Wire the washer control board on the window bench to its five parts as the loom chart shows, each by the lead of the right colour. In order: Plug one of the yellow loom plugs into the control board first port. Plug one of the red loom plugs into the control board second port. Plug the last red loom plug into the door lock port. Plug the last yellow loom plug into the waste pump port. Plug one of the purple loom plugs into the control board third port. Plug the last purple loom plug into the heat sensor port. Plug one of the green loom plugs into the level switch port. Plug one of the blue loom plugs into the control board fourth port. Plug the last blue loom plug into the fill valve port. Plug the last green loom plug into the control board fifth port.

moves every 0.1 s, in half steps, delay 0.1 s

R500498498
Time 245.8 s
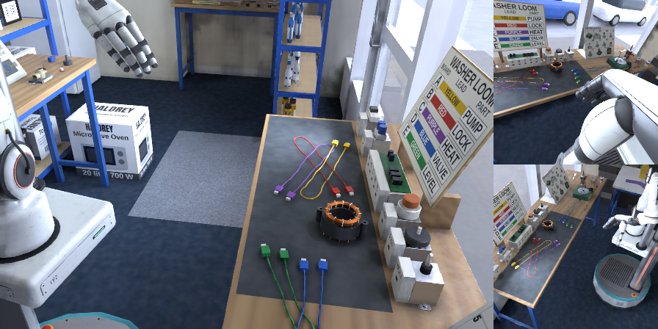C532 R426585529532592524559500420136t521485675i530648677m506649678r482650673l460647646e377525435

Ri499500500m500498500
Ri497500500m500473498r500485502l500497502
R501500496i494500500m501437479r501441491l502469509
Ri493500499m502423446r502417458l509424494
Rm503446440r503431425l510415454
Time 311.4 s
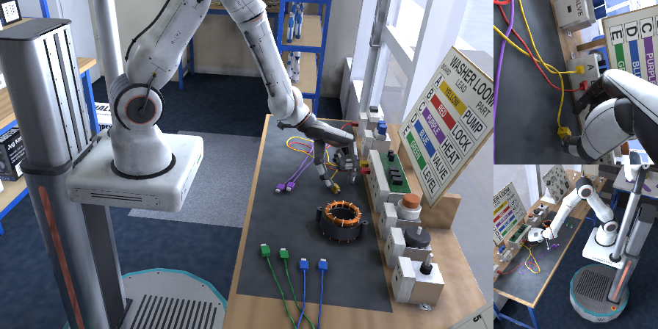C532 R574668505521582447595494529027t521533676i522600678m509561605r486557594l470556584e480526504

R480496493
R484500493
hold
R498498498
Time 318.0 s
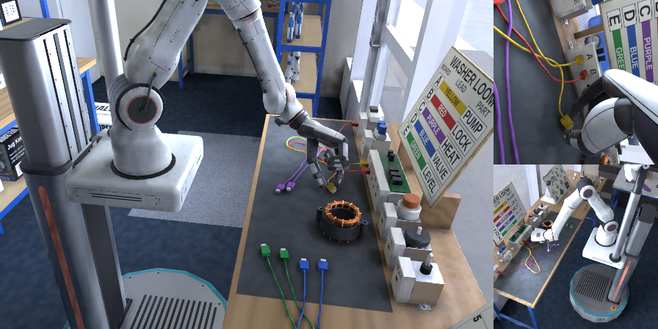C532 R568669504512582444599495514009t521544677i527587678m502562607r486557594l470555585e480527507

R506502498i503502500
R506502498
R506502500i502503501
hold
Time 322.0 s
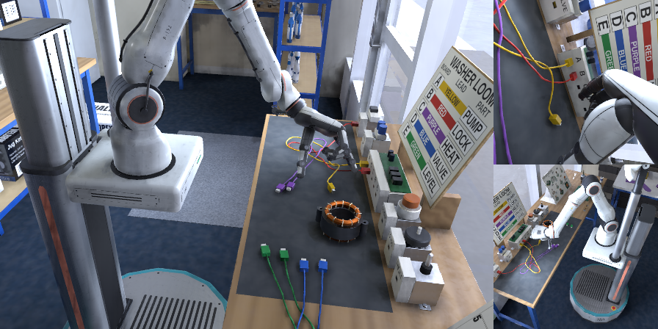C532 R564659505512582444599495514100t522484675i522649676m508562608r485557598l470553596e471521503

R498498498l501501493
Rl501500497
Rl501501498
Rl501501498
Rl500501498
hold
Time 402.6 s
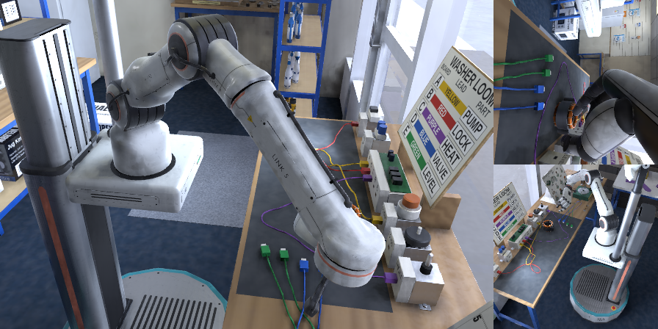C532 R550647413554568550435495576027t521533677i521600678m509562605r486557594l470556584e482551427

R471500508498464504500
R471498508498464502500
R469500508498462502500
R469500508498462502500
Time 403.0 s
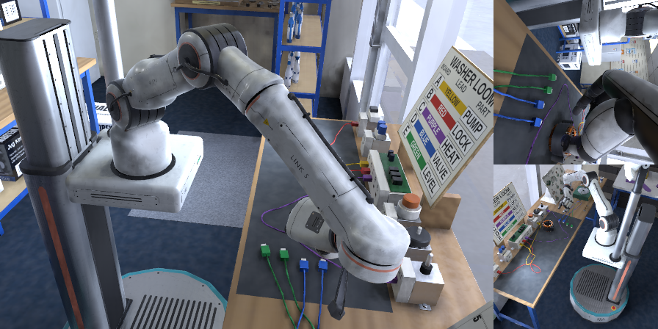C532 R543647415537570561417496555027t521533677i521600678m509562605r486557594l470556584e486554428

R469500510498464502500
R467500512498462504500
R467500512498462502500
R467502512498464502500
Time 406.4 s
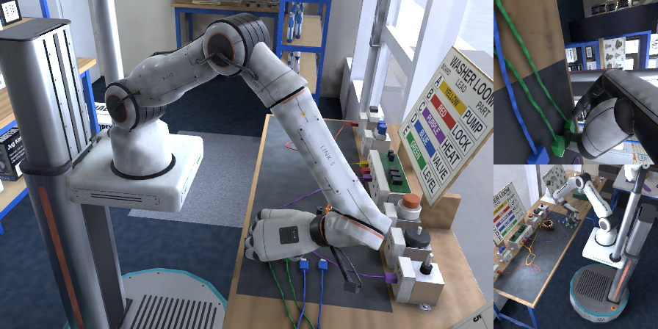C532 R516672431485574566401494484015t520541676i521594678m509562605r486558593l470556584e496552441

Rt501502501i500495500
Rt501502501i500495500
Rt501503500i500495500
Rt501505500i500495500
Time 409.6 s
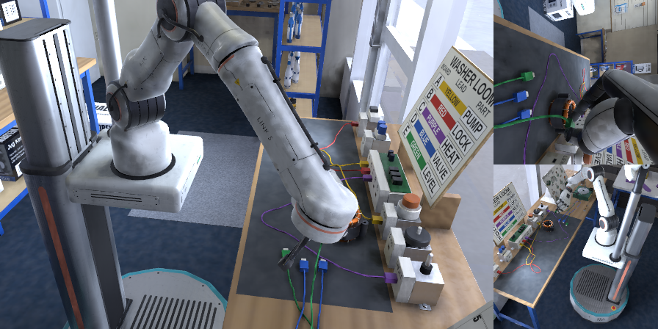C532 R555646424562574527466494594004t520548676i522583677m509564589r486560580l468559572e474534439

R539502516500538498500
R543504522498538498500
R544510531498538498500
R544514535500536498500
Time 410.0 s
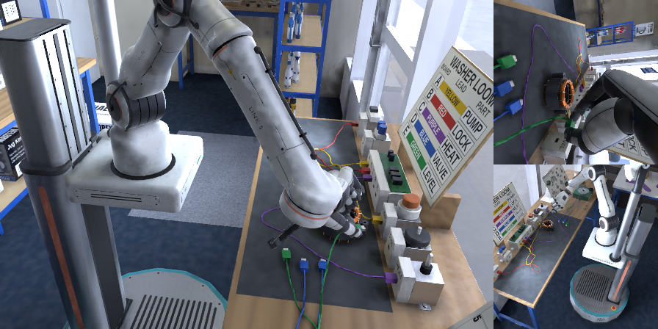C532 R565647427567574508493495600004t520548676i522583677m509564589r486560580l468559572e473529445

R542522532500528498500
R539528526498518498500
R531528516498510498500
R522522507
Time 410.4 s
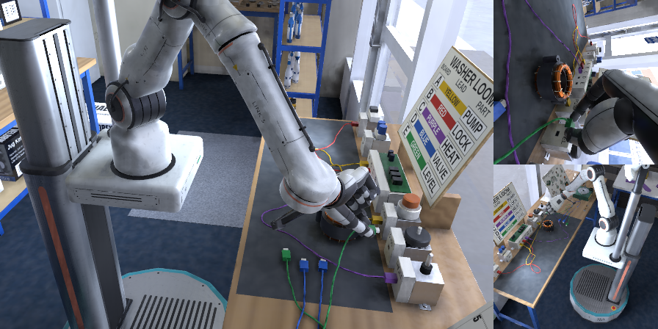C532 R574652432568574495512495599004t520548676i522583677m509564589r486560580l468559572e476530448

R510510503
Rt503523492i504479492r500501499
Rt502516495i502486495m500501499
Rt502511497i502490497
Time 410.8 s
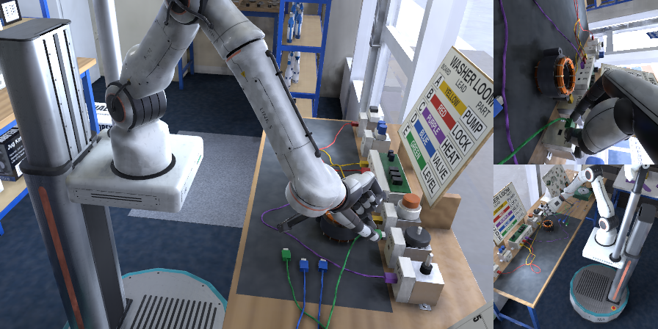C532 R576654432568573495513495599004t520548676i523583678m509564589r486561579l468559572e477531448

R498500502
Rm500500501
hold
hold
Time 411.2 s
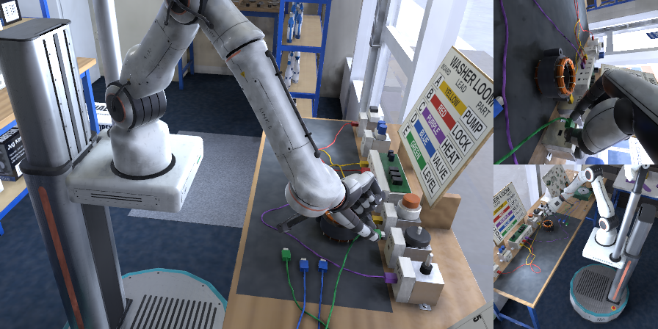C532 R576655433568573495513495599005t521548676i523584678m510564589r486561579l468559572e477531448

hold
R498510500
R500520500500498500500
R502526500
R502526502498498500500
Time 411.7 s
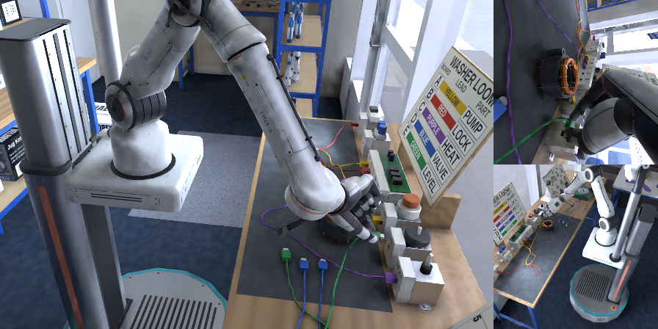C532 R577658432568573495512495599005t521548676i523584678m510564589r486561579l468559572e479533446

R502526502
R504520500498498500500
R506512498
R508504498
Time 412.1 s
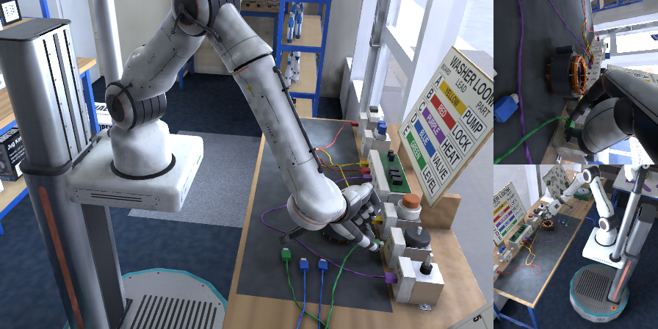C532 R578663433568573496510496599005t521548676i523584678m510564589r486561579l468559572e482536444

R508500500
R506498500
R506498498
R506498498
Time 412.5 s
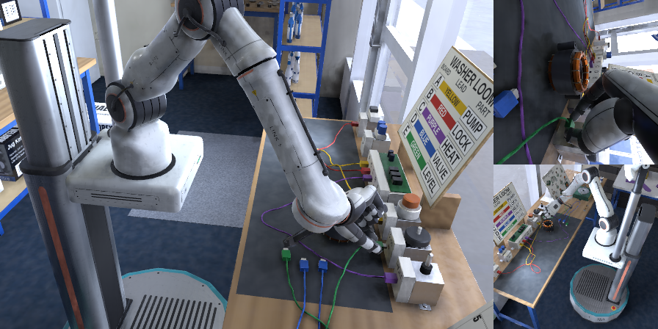C532 R580664432568573496510496599005t521548676i523584678m510564589r486561579l468559572e483537444

R506498500
R508498500
hold
Rt501514496i502486496
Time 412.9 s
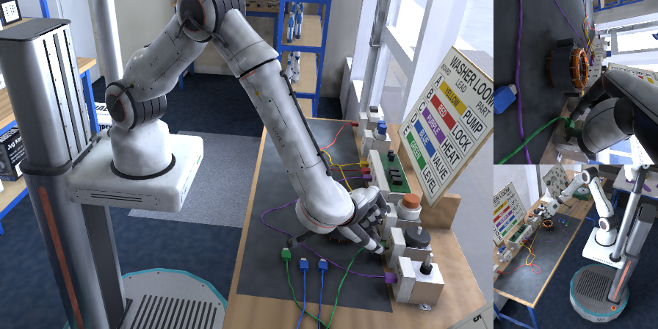C532 R581664432568573496510496599005t521548676i523584678m510564589r486561579l468559572e484538444

Rt501517495i502484495
Rt501520494i502481493
Rt502524492i503478491
R506498500498500500500t502526491i504475490
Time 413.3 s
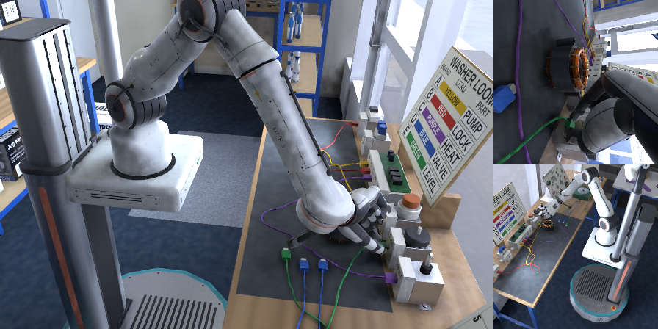C532 R581664432568573496511496599004t521548676i522583678m510564589r486561579l468559572e484538444

R510498501
R514498501
R514500499
R516500499
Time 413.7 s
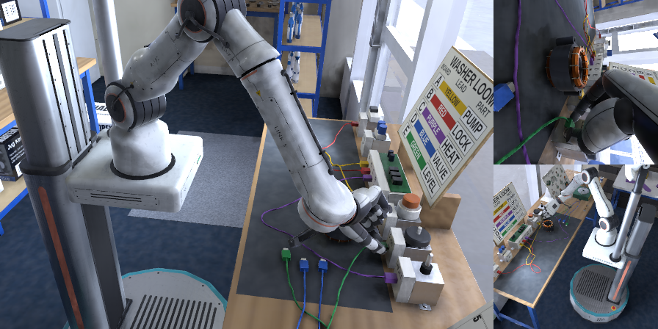C532 R582664432568574495511497599004t522548676i522583677m510564589r486561579l468559572e485538444

R516500499
R516500499
R518500499
R500500500500500500500
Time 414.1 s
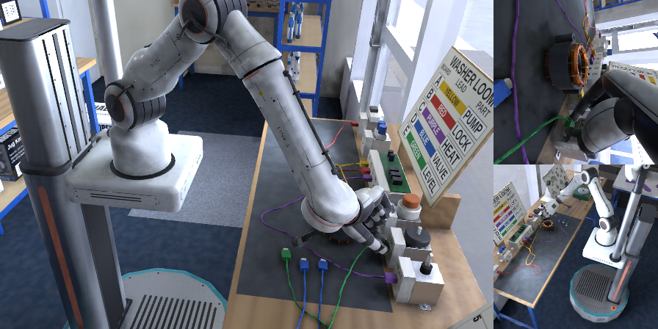C532 R583664432567574495510497599004t523548676i522583677m510564589r486561579l468559572e485538444

hold
hold
hold
hold
Rt503526491
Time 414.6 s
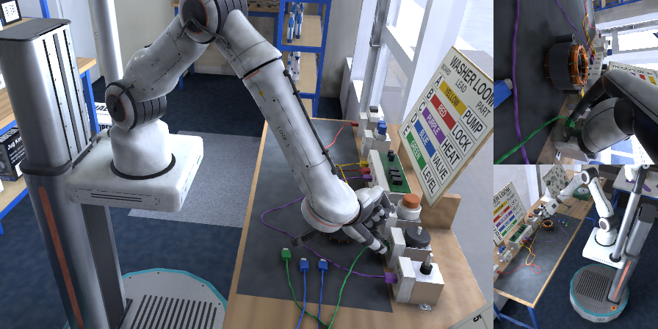C532 R583664432567574495510497599004t522548676i522583678m510564589r486561579l468559572e485538444

hold
R500500500500500498500
R496500502
R494500502
Rt503525491
Rt503524492i504477491
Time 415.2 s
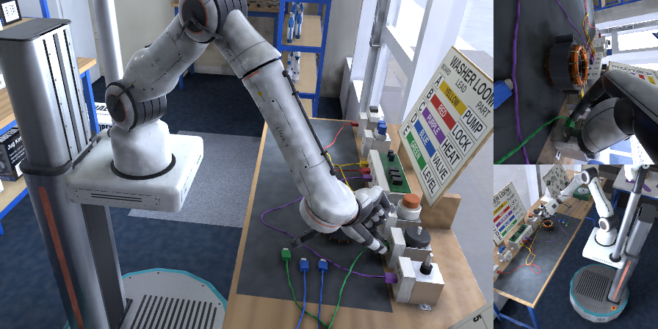C532 R583664432568573495511497599004t522548676i522583678m510564589r486561579l468559572e485538444

R496498502t503526491i504475490
Rt503523492i504478491
Rt501511497i501490497
R494496500t500499500i500501500
hold
R496496502t500498500i500501500
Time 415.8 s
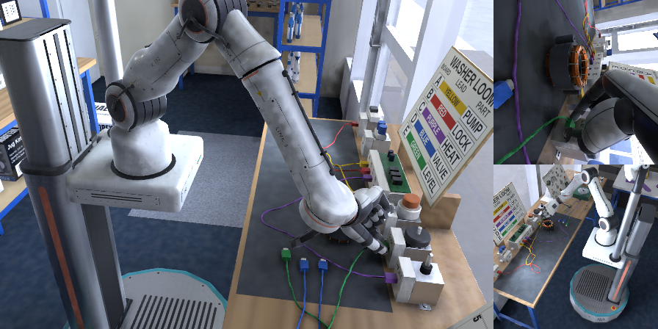C532 R583664432568573495511497599007t521547676i522585678m510565589r486561579l468559572e484538444

Rt501498500i500501500
Rt500496500i499503500
Rt500491500i499510500m500497505r500498506l501498505
Rt500488500i499513500m500499505r500498505
Rt500491500m499500508r500497510l501497508
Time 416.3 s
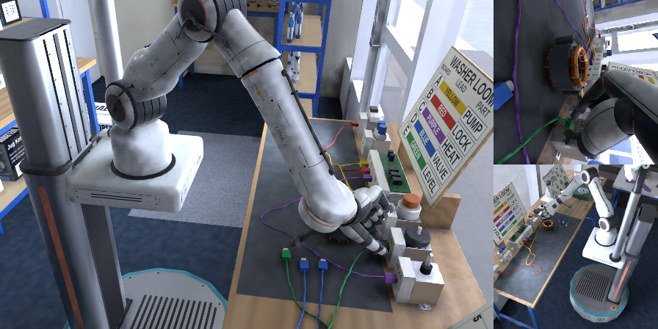C532 R582663432568573495510497599016t521540676i522592678m510563592r486560582l469558575e484538444

Rm499500505r500499506l500499505
R498498500m500497507r500500505l500500504
Rm500498506r500500503l501500502
Rm500500507r500500503l501500502
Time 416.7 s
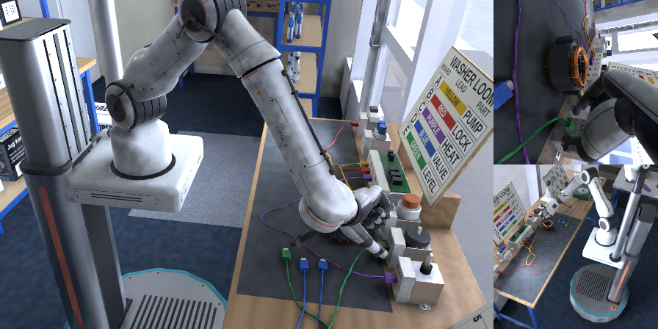C532 R583663432568573495510497599026t521533676i521600678m509561600r486558590l469556581e484538444

R498498500m500500503l501500502
Rm500501502r500499502l500500502
hold
R496494502l501499501
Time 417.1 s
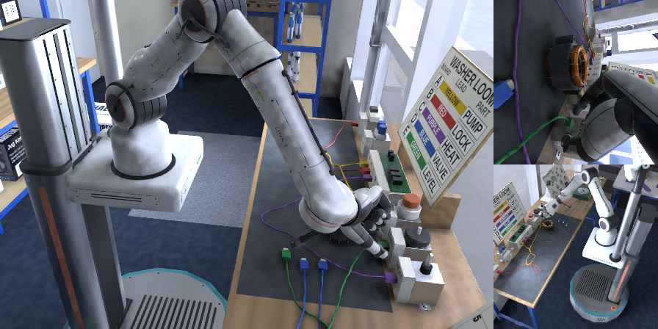C532 R583663431568573495510497599027t521533676i521600678m509561605r486557593l469556584e484538444

R490482503
R482466503
R474450507
R469440516
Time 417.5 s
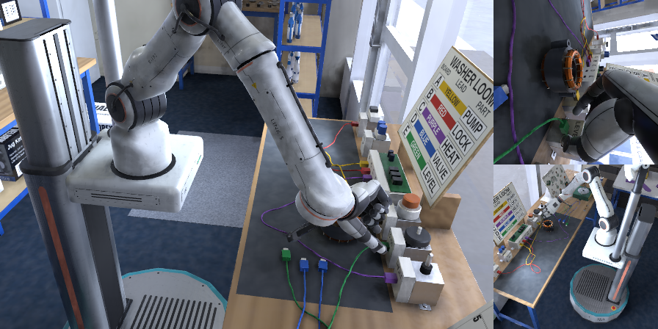C532 R579657432568573495510497599027t521533676i521600678m509561605r486557594l470555585e480533447

R474432539
R483434555
R491444556
R494460544
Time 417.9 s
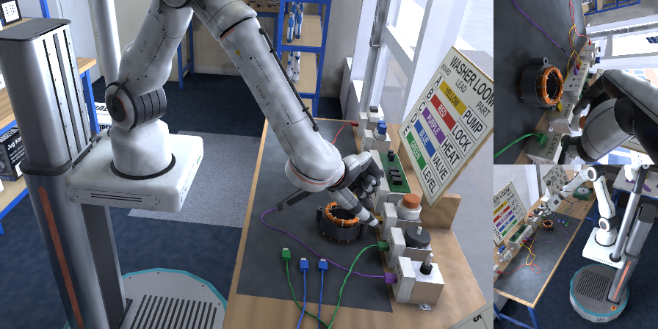C532 R575643442568573494511497599027t521533676i521600678m509561605r486557594l470555585e471523457

R495480524
hold
hold
hold
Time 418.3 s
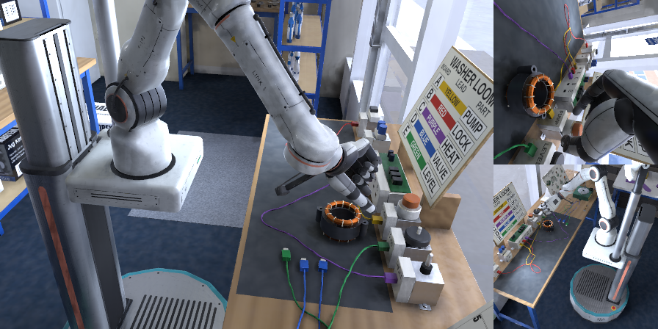C532 R575641445568573495511497599027t521533676i521600678m509561605r486557594l470555585e469522459

hold
hold
B500495500
B500483500
B499468500
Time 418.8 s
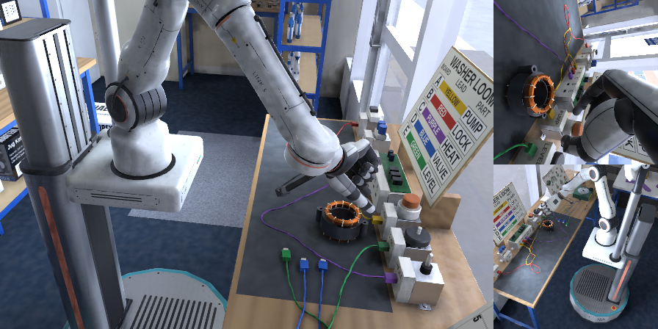C532 R575641444568573495511497599027t521533676i521600678m509561605r486557594l470555585e469522456

B499455500
B499446500
B499443500
B499444501
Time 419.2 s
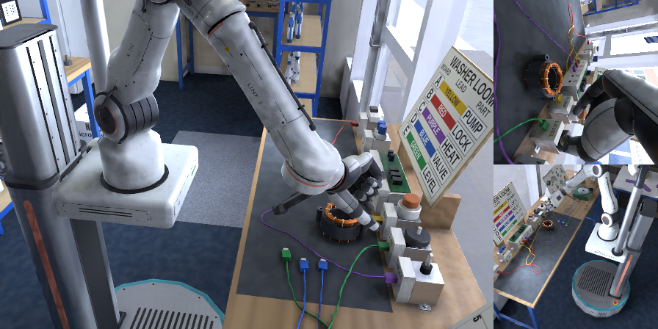C532 R571641420568573495511497599027t521533676i521600678m509561605r486557594l470555585e466522434

B499447501
B499455500
B499469500
B500484500
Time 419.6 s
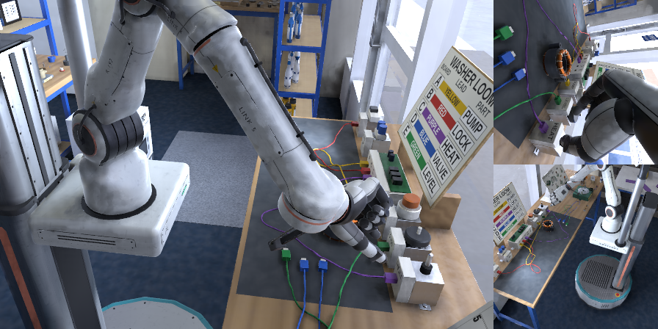C532 R569641402568573496510496599027t521533676i521600678m509561605r486557594l470555585e463522415

hold
hold
hold
R498498498
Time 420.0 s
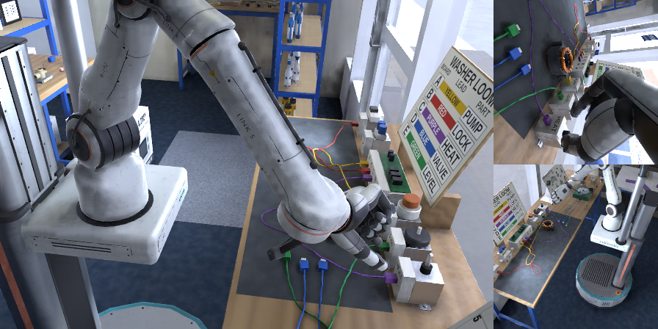C532 R569641401568573495510497599027t521533676i521600678m509561605r486557594l470555585e463522414

hold
hold
R496500502
R486502507500498500500
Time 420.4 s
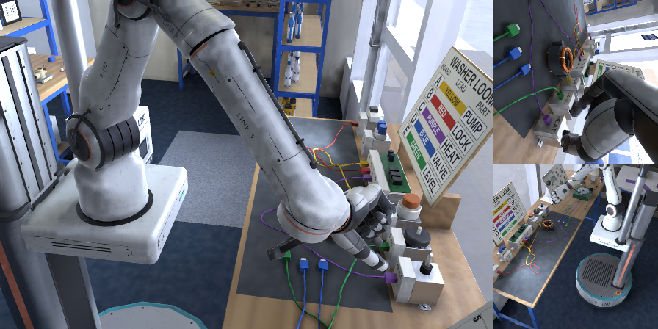C532 R568641400568573495510497599027t521533676i521600678m509561605r486557594l470555585e463522414

R475506511500494500500
R471508510500482498500
R471510508500468498500
R478508505500462500500
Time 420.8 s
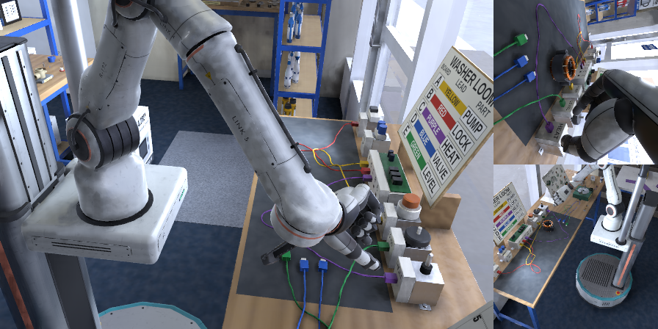C532 R563643403569572504497497600027t521533676i521600678m509561605r486557594l470555585e464523412

R480508505502462500500
R482508505502462500500
R482508503500462500500
R486506503500462500500
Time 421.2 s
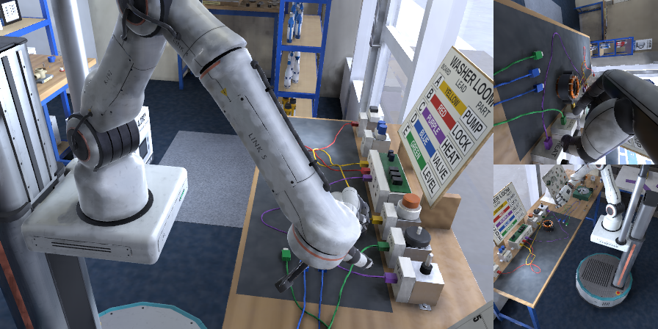C532 R559645405565572524469497595027t521533676i521600678m509561605r486557594l470555585e469528407

R486504503502462500500
R486506503502462500500
R488506505502462498500
R488506505502462500500
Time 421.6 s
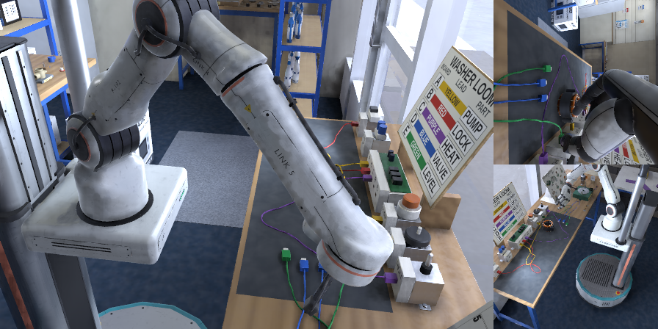C532 R555646406556571542443496582027t521533676i521600678m509561605r486557594l470555585e476534403

R488506505500462500500
R488506505500462500500
R488506505502462500500
R488508505502462500500
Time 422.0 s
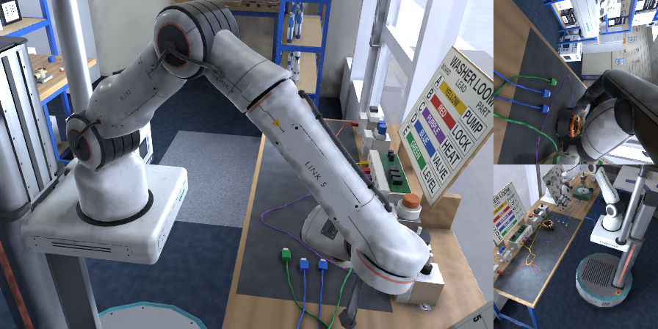C532 R552647408542571557422495563027t521533676i521600678m509561605r486557594l470555585e483541401

R488510507502462500500
R489510509500464500500
R489512509500464500500
R491518512502462500500
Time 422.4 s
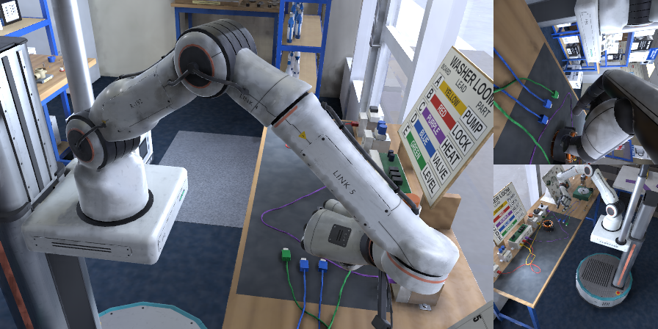C532 R549650410524570567408495538027t521533676i521600678m509561605r486557594l470555585e490548402

R493522512502464500500
R495526514500476500500
R495524512500488500500
R496514506
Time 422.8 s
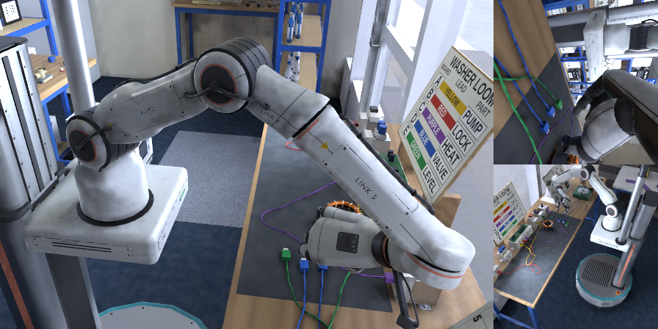C532 R547656412510569572402494519027t521533676i521600678m509561605r486557594l470555585e496555404

hold
R500498502
hold
hold
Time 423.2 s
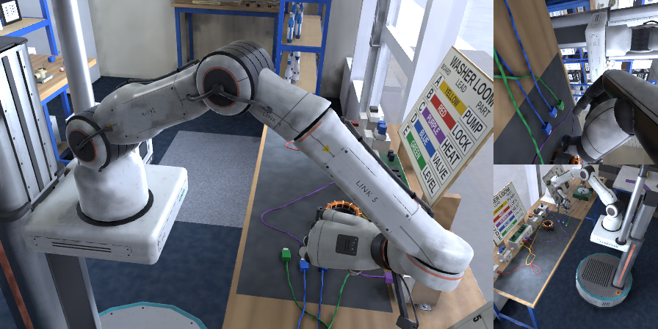C532 R547656413510569572402494519027t521533676i521600678m509561605r486557594l470555585e496555404

hold
R500512496
R502528492498500498500t500502500i500497500
R503546490t500503500i500496500
R505554490t501510498i501489498m500500497r500501497l500501497
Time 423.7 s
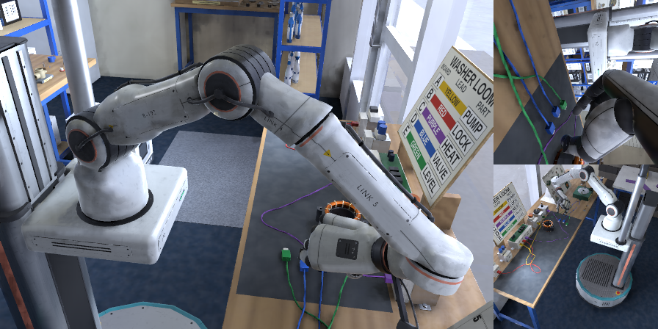C532 R548660411510570571402495519025t521534676i521599678m509561605r486557594l470555585e498559403

R504548496t500501500i500497500m500500501r500501500l500501500
R502534506i500502500r500500501l500500501
R499522510i499505501
R499514510
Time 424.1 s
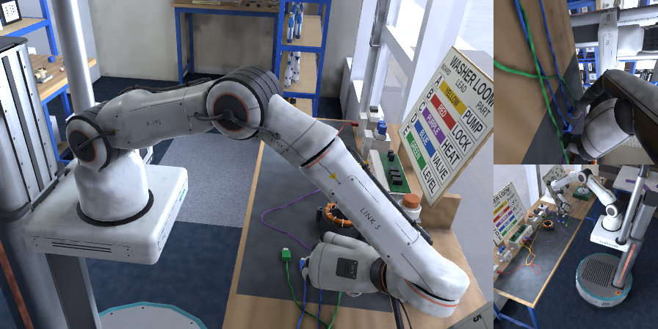C532 R549670411510569571402495519021t521536676i522596678m509561605r486557594l470556584e500564402

R501506512
R503502518
R503498520
R501498520
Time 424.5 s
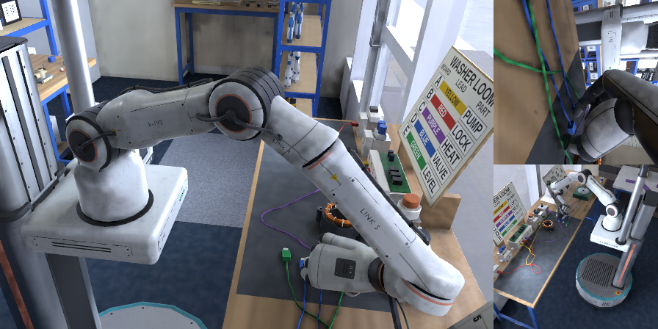C532 R550671415510570571402495519022t521536676i521597678m509561606r486557594l470555585e501564404

R501498518
R503500518
R501502512
hold
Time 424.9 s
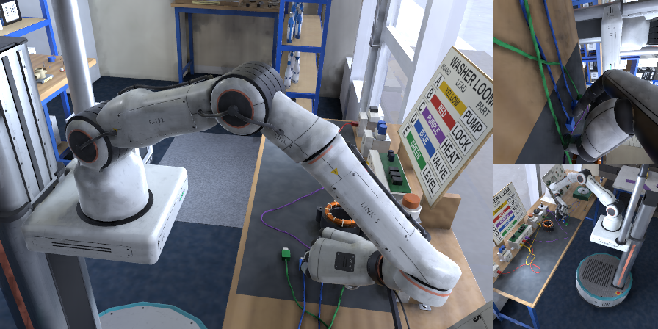C532 R550672418511570571402495519022t521535676i521597678m509561606r486557594l470555585e501563405

R498500500
R498500500
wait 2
R494500500t501505501i500494500
R490500501t501505500
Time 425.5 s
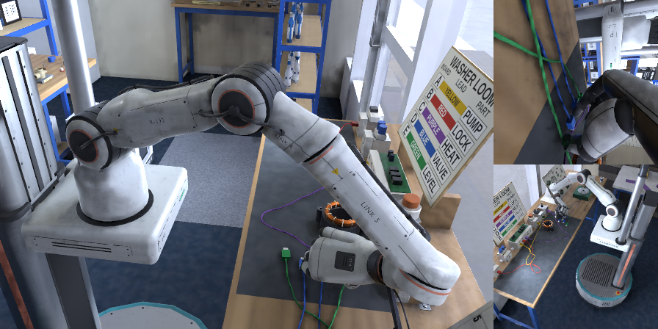C532 R550672418511570571402495519022t520535676i521597678m509561606r486557594l470555585e501563405

R488500501t501506500i500494500
R490498501t501506500i500494500
Ri500494500
Rt501505500i500494500
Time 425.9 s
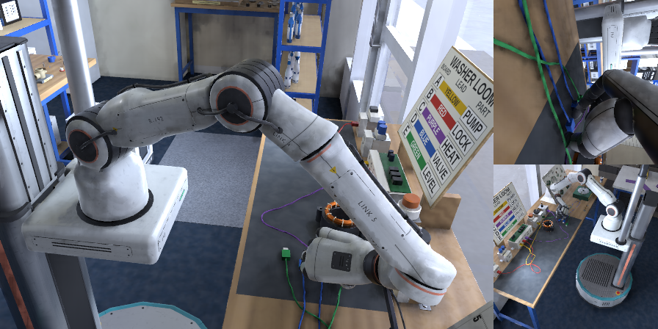C532 R549672419511570571402495519012t520542677i522589678m509561606r486557594l470555585e501562405

Rt501505500i501494500
Rt501506500i501494500
Rt501501500i501498500
Rt502510497i502489496m500500498r500500498l500500498
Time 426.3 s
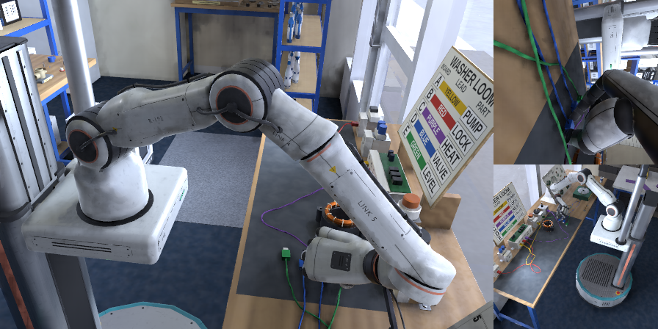C532 R549672418511570571402495519005t521546677i522584679m509561606r486557594l470555585e501562405

Rt502520493i503480492m500499495r500500496l501500496
Rt502517494i502484494r500500496l501501496
R498498500t502513496i502489496m500500495r500500496l501501496
R496484496m500500495r500500496l501501496
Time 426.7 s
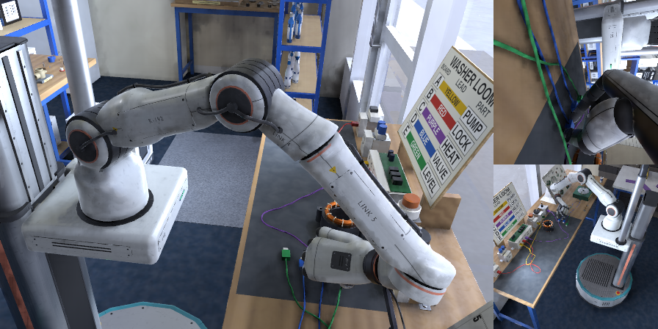C532 R549672419511570571402495519003t521547676i522582678m509561601r486557590l470556581e501562405

R492466494r500500496
R486450503m500500496r500501496l500501497
R481442521500502500500m500500496r500501496l500501497
R473444551500514500500t501514496i501487496m500500496r499501496l500501497
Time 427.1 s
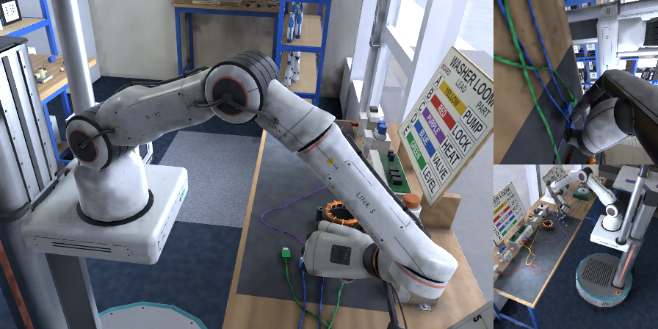C532 R547664419511570571402496520004t521547676i523582678m509561596r486557585l470557576e497554407

R467456578500526500500t502516495i502484495m500500496r499501496l500501497
R467470590502532502500t502519494i502482493m500501497r499501497
R473480591502536502500t503522493i504479492r500502498l500501498
R479486589504536500500t503524492i504477491m500502498r500502499
